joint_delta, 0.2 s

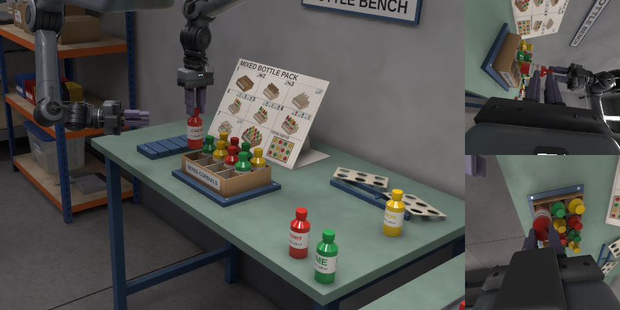R joints 77 -12 -114 90 -68 -12 102, 292 106 214, 0 0 -100, 100 0 0, 25. L joints -6 49 -96 80 81 31 -36, 200 236 170, 82 -57 0, 0 0 100, 14. Torso joints 671. Base. Camera -601 -1205 704, 58 73 -37, 79 -61 3

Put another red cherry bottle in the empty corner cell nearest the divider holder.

R482498485479515491483490 B500500500
